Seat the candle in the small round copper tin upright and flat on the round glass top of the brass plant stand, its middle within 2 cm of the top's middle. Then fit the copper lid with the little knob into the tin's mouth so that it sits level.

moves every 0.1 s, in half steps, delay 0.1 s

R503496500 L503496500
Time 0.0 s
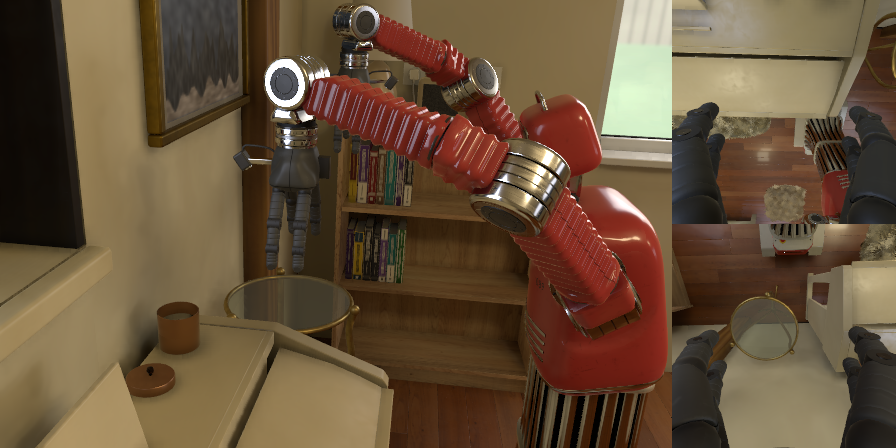C519 R511567574500600500487500401126t518426647i518574647m482574647r482426647e578540609 L490585467500600500513500599126t518574647i518426647m482426647r482574647e563553440

R511494499 L496502505t500496500i500504500m500504500r500496500
R525488497e508496519 L486512515500498503500t500493500i500507500m500507500r500493500e484514501
R542480495e514494531 L472524526500496510500t500490500i500510500m500510500r500490500e478526493
R559474492e518494539 L459534537500494520500t500490500i500510500m500510500r500490500e479530489
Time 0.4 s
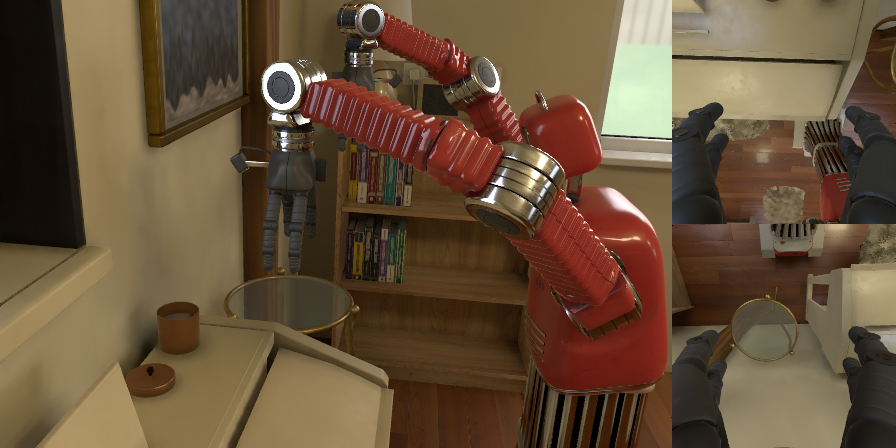C519 R514566573500600500488500401126t518426647i518574647m482574647r482426647e579540611 L488587469499600500512500599121t518568647i518432647m482432647r482568647e561555440

R573468490e520496543 L451542543501492528500t500491500i500511500m500511500r500489500e487526487
R580462491e520496540 L449546549500490536500t500494500i500504500m500504500r500496500e487528485
R577464491e522492530 L447546553501490538500t500496500i500504500m500504500r500496500e487524487
R571468489e523490523 L444548553501488538500t500501501i500508501m500508501r500492501
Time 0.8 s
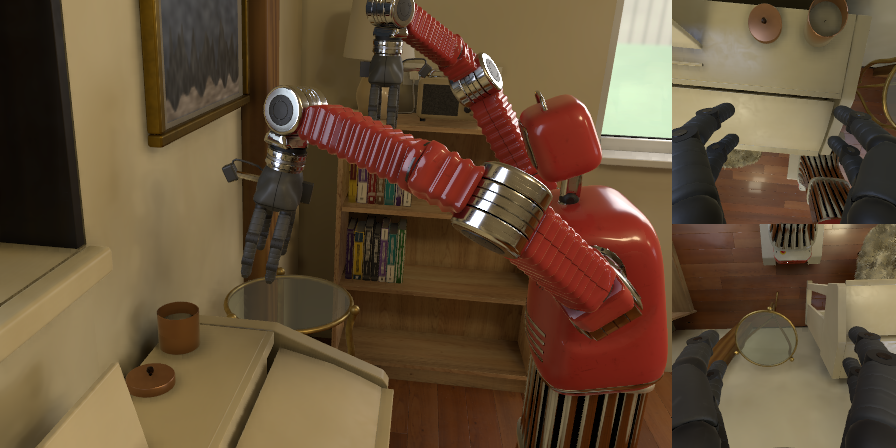C519 R529559572499600500487500401126t518426647i518574647m482574647r482426647e583538620 L476597478478597499505503600100t518558647i518442647m482442647r482558647e557560438

R560474491e522490514 L444550553501488538500t500487501i500529499m500529499r500471499
R544480496e522490507 L443552552501488538500t500501500i500500499m500500499r500500499
R525488497 L442552549501490538500t500500499i500497499m500497499r500503499
L443554547501490538500t500505498i500485499m500485499r500515499
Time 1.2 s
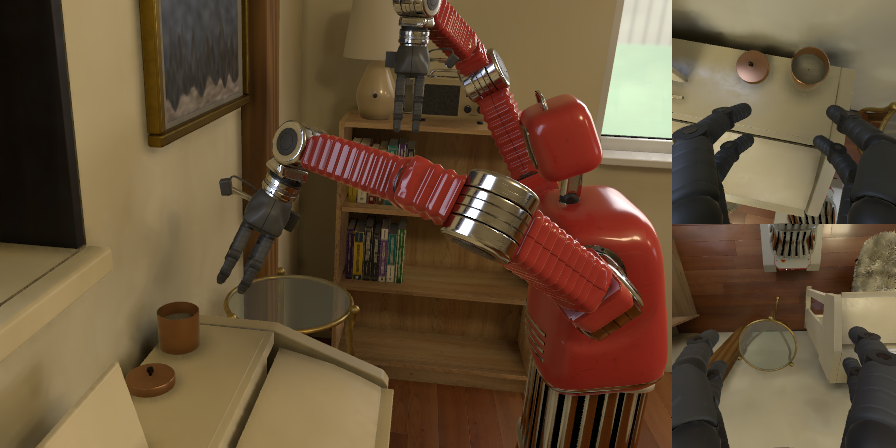C519 R540555570500600500488500401126t518426647i518574647m482574647r482426647e588536623 L462608489452588495495503600082t518553648i518455647m482455647r482545647e554563439

R503496500 L444552543500490536500t500501499e467532517
L446550537500490533500
L453546525502494524500i500498500m500498500r500502500
L465532513502498514500
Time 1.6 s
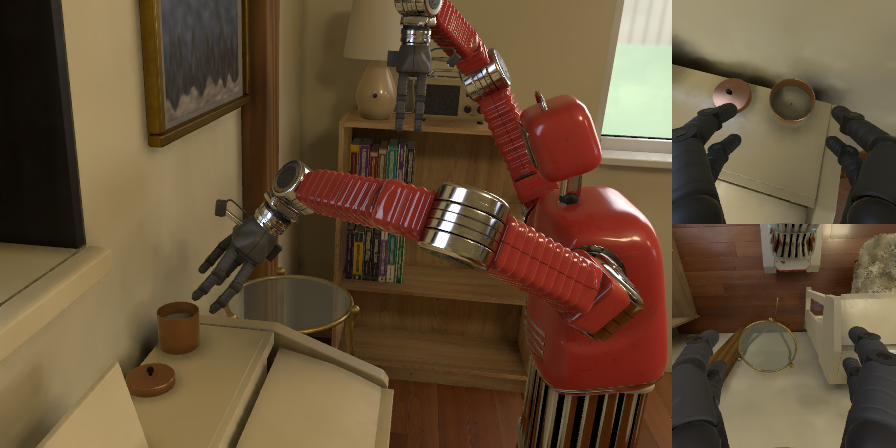C519 R541555570500600500488500401126t518426647i518574647m482574647r482426647e589536623 L450620498433574491487501599095t518556646i518445646m482445646r482556646e547569444

L478520503500498507500
hold
hold
hold
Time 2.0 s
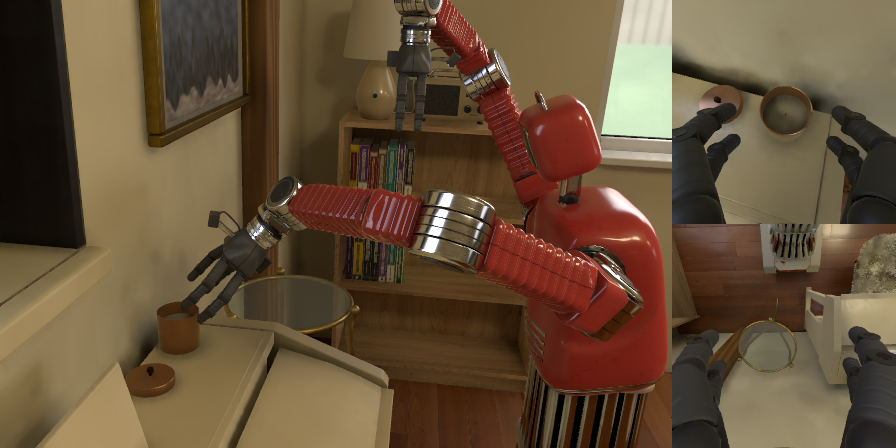C519 R541555570500600500487500401126t518426647i518574647m482574647r482426647e589536623 L445624499430571490486500599096t518556647i518444646m482444646r482556646e544571446

hold
hold
hold
R504494501 L503494500
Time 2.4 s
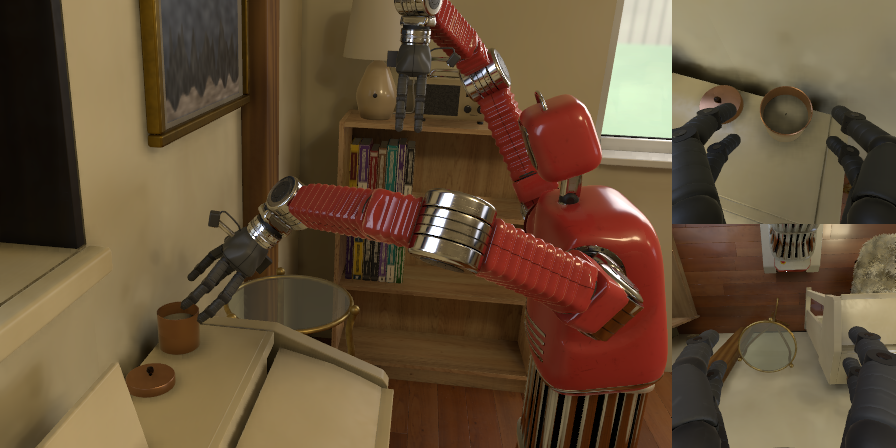C519 R541555570500600500487500401126t518426647i518574647m482574647r482426647e589536623 L445623499430571490486500599096t518556647i518444646m482444646r482556646e544571446

hold
L503494500
hold
hold
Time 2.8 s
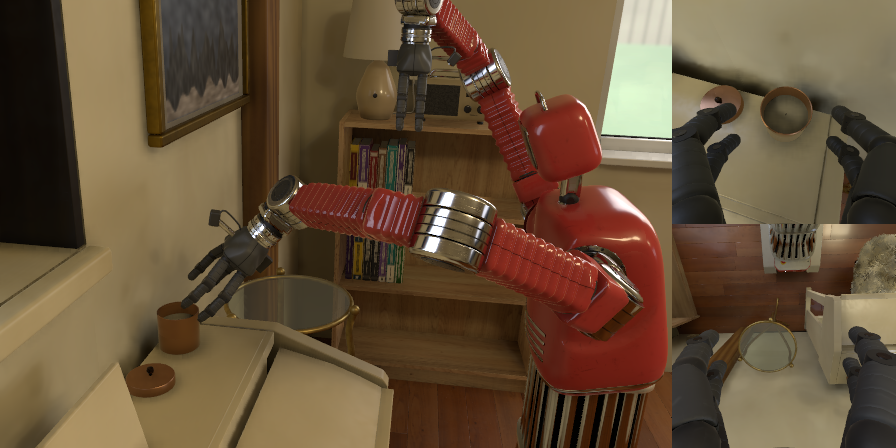C519 R541554570500600500487500401126t518426647i518574647m482574647r482426647e589536623 L446623499430571490486500599096t518556647i518444646m482444646r482556646e544571446

L496508499
L487520500
R501498498 L482532501
L477540500t500497500i500502500m500502500r500498500
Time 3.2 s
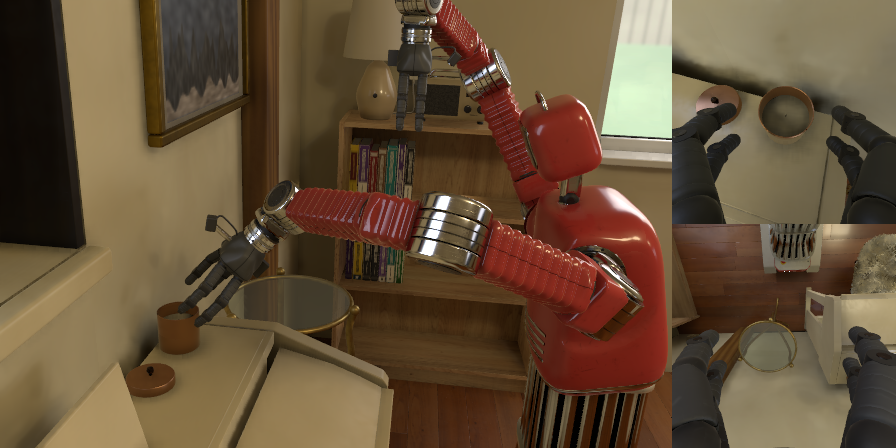C519 R541554570500600500487500401126t518426647i518574647m482574647r482426647e589536623 L444626499430571490486500599096t518556647i518444646m482444646r482556646e543572447

L476544499t500494500i500506500m500506500r500494500
L476542499
L483530499t500497500i500506500m500506500r500494500
L488520499
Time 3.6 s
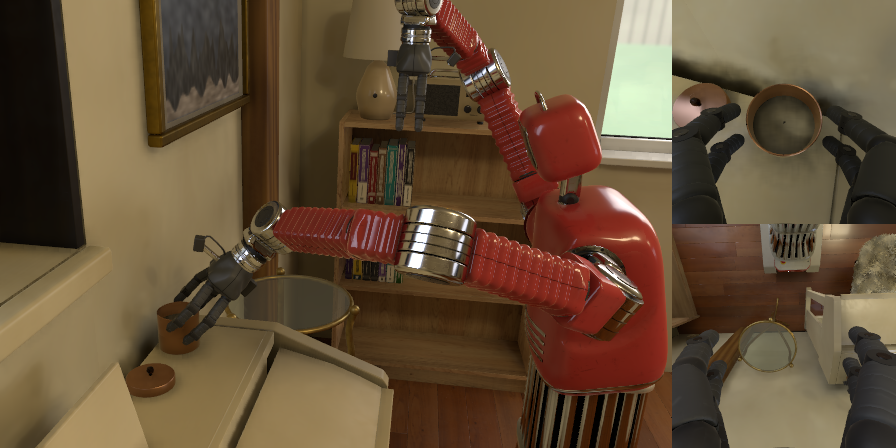C519 R541554570500600500487500401126t518426647i518574647m482574647r482426647e589536623 L438636498430571490486500599085t518550647i518449646m482449646r482551646e539578449

L496508499
Lt500499500
Lt500498500
Lt500497500i500502500m500502500r500498500
